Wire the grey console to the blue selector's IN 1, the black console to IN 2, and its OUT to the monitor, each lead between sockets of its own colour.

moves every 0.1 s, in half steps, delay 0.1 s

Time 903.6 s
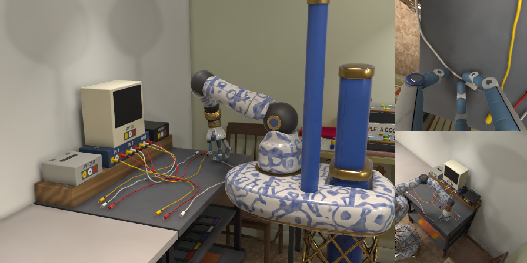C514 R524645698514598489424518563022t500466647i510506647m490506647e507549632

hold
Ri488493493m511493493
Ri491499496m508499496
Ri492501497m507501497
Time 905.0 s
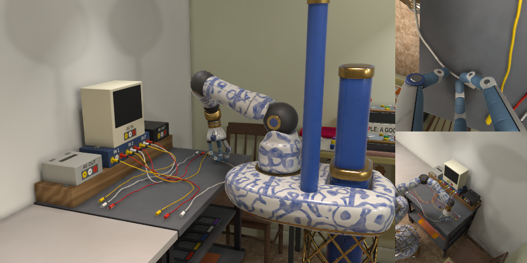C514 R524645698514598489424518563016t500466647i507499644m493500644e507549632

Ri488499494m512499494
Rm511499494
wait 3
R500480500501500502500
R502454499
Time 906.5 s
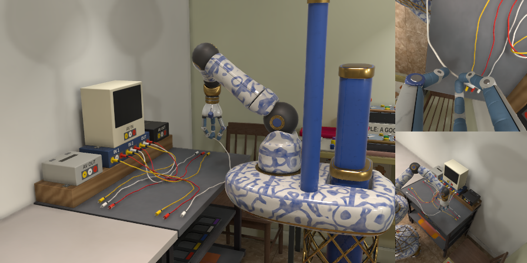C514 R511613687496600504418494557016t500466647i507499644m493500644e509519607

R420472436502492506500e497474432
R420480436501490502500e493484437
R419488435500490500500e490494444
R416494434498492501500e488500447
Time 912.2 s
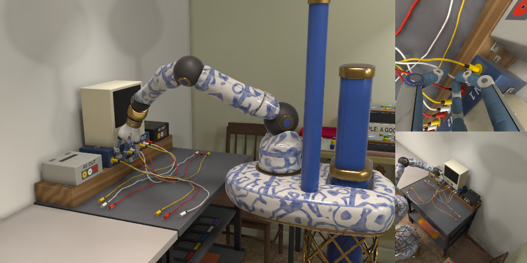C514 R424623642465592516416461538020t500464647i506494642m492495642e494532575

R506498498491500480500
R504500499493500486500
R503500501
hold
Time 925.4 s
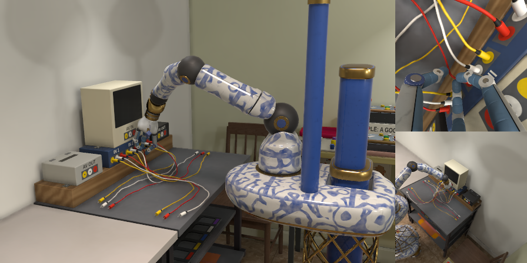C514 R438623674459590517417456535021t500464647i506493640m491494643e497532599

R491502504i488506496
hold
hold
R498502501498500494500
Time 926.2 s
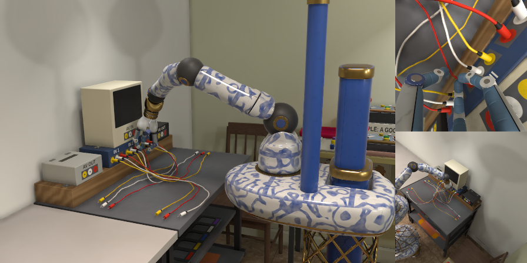C514 R439623674473596511412471537017t500466647i506500643m491501645e495536600

R503500498i488498493m512499494
Rm512497494
hold
hold
Ri508504502m494503500
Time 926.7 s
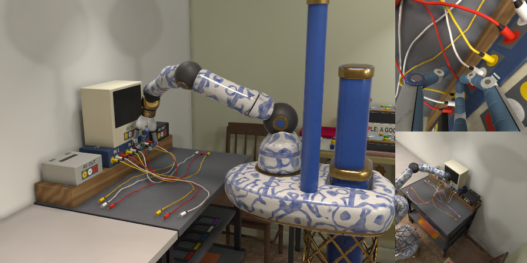C514 R440623673476597510411474537017t500466647i506501643m491502646e494538600

Rm494504500
Ri508504501m494504500
Ri505504502
Ri499501502m502501501
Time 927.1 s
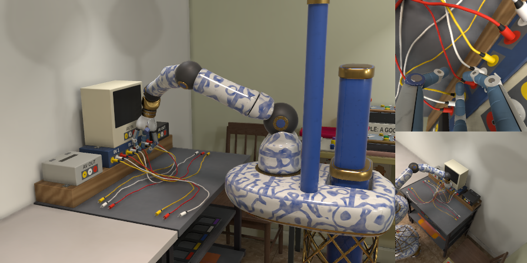C514 R440623673476597510411474537027t500466647i514505645m485506646e494538600

Ri497501502m504500501
hold
Ri497500500
Rm502500500
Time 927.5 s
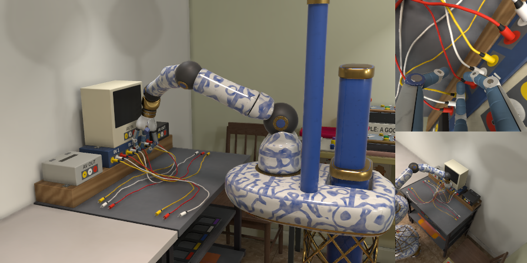C514 R440623673476597510411474537024t500466647i511506647m488506647e494538600

Rm503500500
Rm504500499
Ri498499500m505500499
R503496498i497499499m505500498
R514480493i496498499
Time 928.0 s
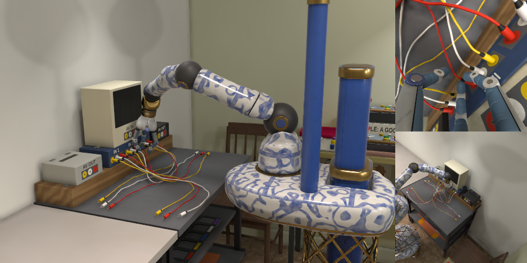C514 R440623673476597510411474537023t500466647i511506647m490506647e495537600

R522462482500498500500i496498498m504499497
R520460462498486497500i500500499m499499500
R511468446497474495500i501501500m497500501e509470467
R503484462498482494500i502501501e502486479
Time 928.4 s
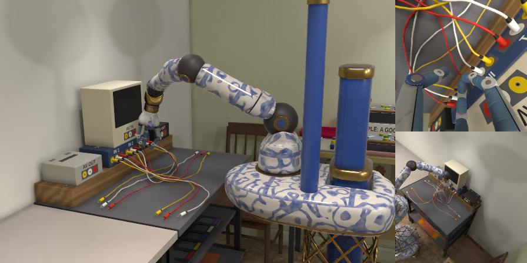C514 R444616667476597508408475530019t500466647i508505646m493505645e497529594

Rm498501501e501498494
hold
R500500500500500500500
R498496487499494498500
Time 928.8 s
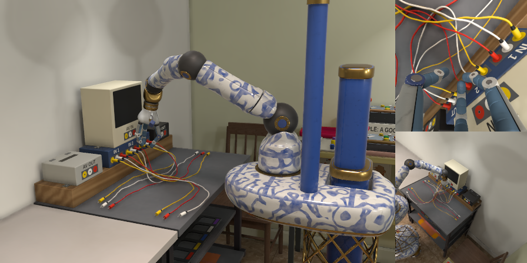C514 R444614664478597506406477526021t500466647i510505647m491506646e498529593

R494494467499484496500
R491494452499476496500
R491492441498470494500
R488492437499466491500
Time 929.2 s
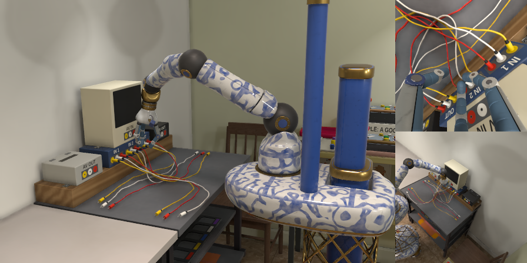C514 R443613656480598503403480512021t500466647i510505647m491506646e499526589

R488492437500466490500
R487494439500464490500e497500471
R484496441500464490500
R481500445500464490500
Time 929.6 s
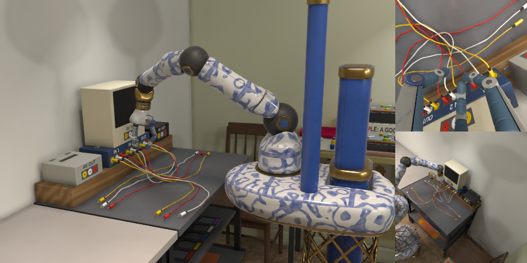C514 R440612642487599499402487486021t500466647i510505647m491506646e499525583

R481500445500464490500
R480502446502464492500
R478504447503464491500
R479506449503466491500
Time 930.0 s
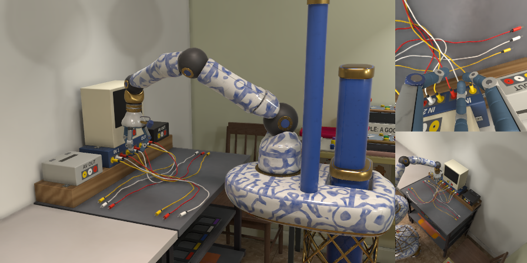C514 R436612630495600498409494459021t500466647i510505647m491506646e498527578

R478506447504464492500
R476508448505464494500e491516472
R474510448505464494500e488520472
R474510448505464494500e489520474
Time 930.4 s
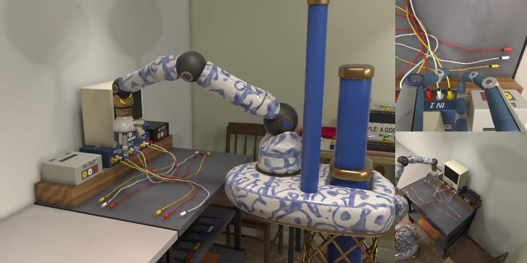C514 R431614618501600501424501436021t500466647i510505647m491506646e496530573

R475510447505466494500
R474512445505466494500
R473516446508464494500
R471518444508464494500
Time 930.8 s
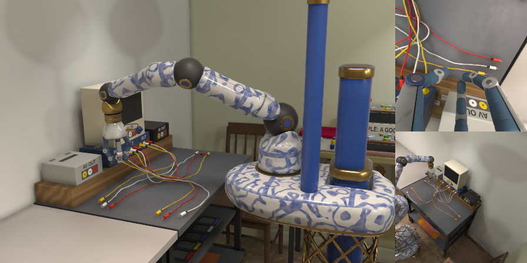C514 R426617606505600507444508418021t500466647i510505647m491506646e494535567

R473522443507464495500
R475526442508466497500
R475532447509470499500
R478538454504478499500
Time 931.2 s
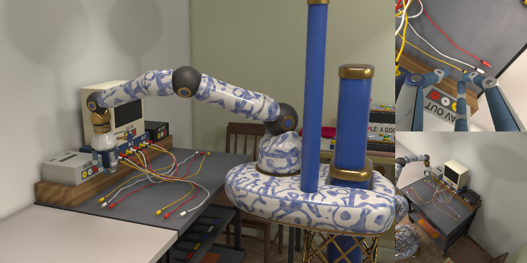C514 R420622594505599515468516406021t500466647i510505647m491506646e492541561

R484544463502488499500
R487540470500494500500
R490532475
R495520486e495520489
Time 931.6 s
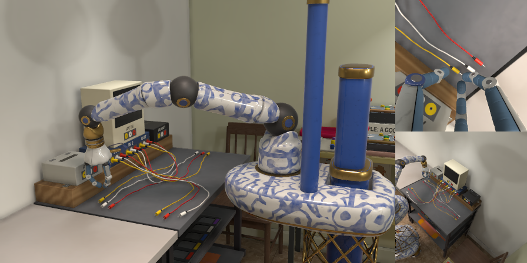C514 R416631586504598517477517404021t500466647i510505647m491506646e490547559

R499508496e499510491
Re501500497
hold
hold
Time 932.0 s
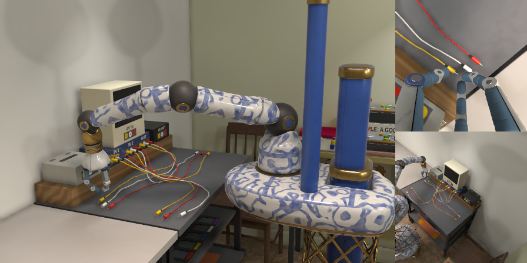C514 R416633584504599516477517404021t500466647i510505647m491506646e490549558

R505514507
R512528514
R514534517501502502500
R515534514
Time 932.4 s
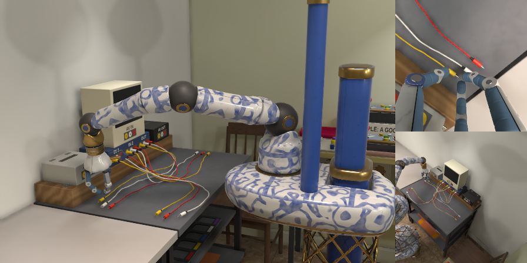C514 R417637586504599516476517404021t500466647i510505647m491506646e490549558

R508532509
R503530505
R501524502
R500516500
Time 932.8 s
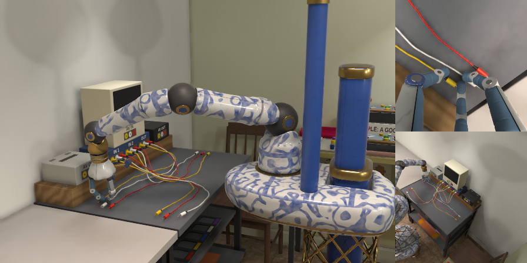C514 R419644588504598517476517405021t500466647i510505647m491506646e489551558

R500508500
Ri500501500m499500500
Ri501502501m498500501
Ri501503501
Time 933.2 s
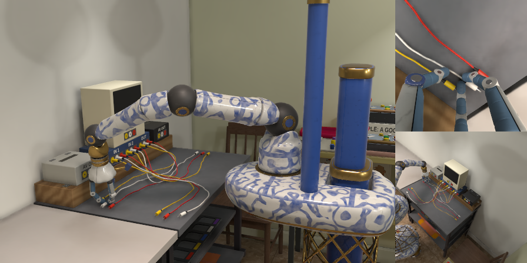C514 R419645588504599517476517405021t500466647i510505646m490506646e489552558

Rm497501502
Ri502504502
Ri492497496m507495496
Ri487493492m513492492
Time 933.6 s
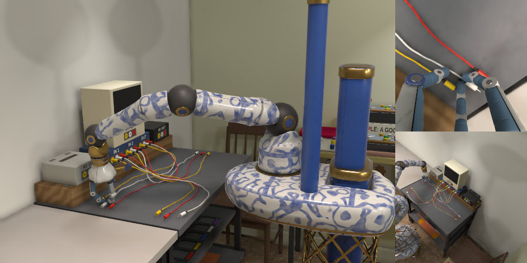C514 R419645588504599517476517405021t500466647i510506646m490506646e489552558

hold
Ri490496495m510497495
Ri492500496m508500496
Rm508502497
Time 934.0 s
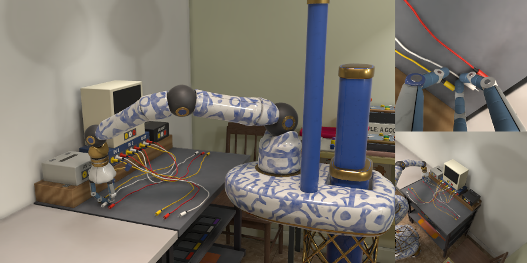C514 R419645588504599517476517405016t500466647i507501644m493500644e489552558

Rm507502497
hold
hold
hold
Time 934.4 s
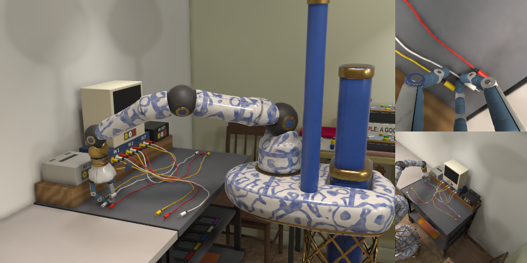C514 R419645588504598517476517405017t500466647i507502644m492502645e489552558

Ri487495491m514495491
hold
hold
Ri487497493m512498493
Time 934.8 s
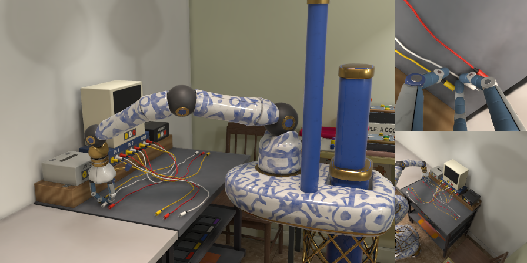C514 R419645588504599517476517405016t500466647i507500643m493499643e489552558

Ri487498493m512499494
hold
Ri488499494
hold
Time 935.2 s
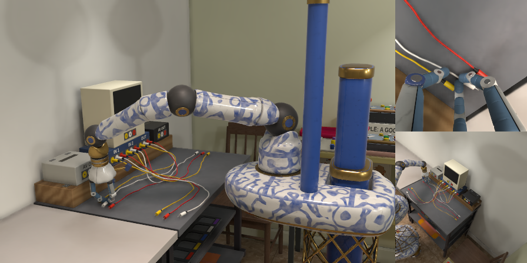C514 R419645588504598517476517405016t500466647i507499643m493499643e489552558

hold
R500478500
R501454502497502499500
R503436501491510501500
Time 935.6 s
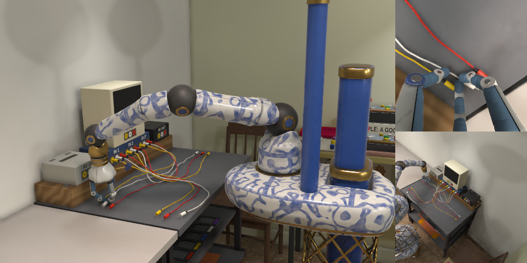C514 R419642588504599517476517405016t500466647i507500643m493499643e490549558

R504424502488520504500
R507420510486526505500
R511424516485530506500e517452517
R518430526486534507500
